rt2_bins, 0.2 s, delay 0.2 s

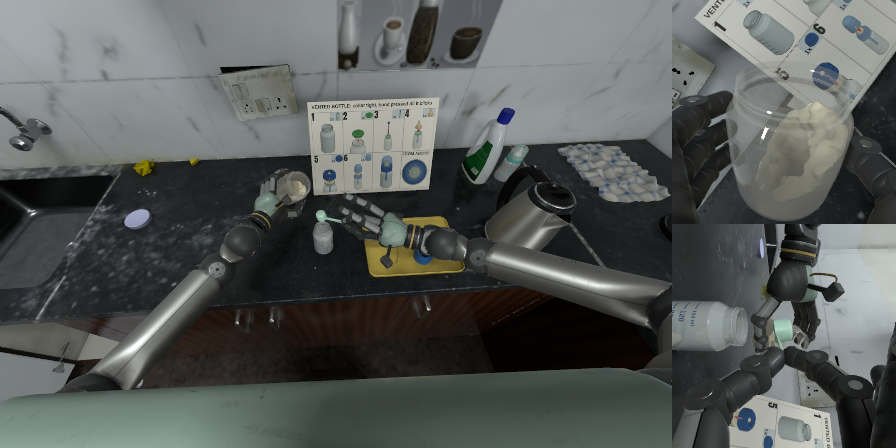R 505 -48 158, 34 94 -8, -4 9 99, 0, tips 0 -8 144, 23 87 141, 0 6 146, -23 78 145. L 654 109 139, 90 -40 -17, -39 -57 -72, 77, tips 0 51 145, 23 -44 146, 0 -44 146, -23 -43 146. Base. Head -2 54. Camera 127 -4 675, 59 -2 -81, -4 -100 0

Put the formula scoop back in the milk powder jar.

0 147 135 140 123 154 120 255 128 128 128 128 128 128 128 128 128 128 128 128 128 128 128 128 128 128 129 128 128 128 128 128 128 128 128 128 128 128 128 128 128 128 128 128
